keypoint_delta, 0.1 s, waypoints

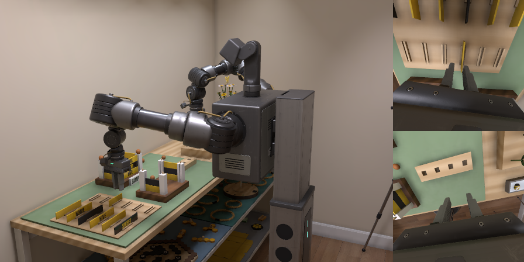R -9 537 2004, 0 100 0, 46 0 89, 37. L -328 643 1588, 1 100 0, -80 1 59, 21. Base. Camera 727, 0 25 97, 100 2 0

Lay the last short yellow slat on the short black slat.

R500500500501499499500500500 L488511495492500498506500503 B500500500
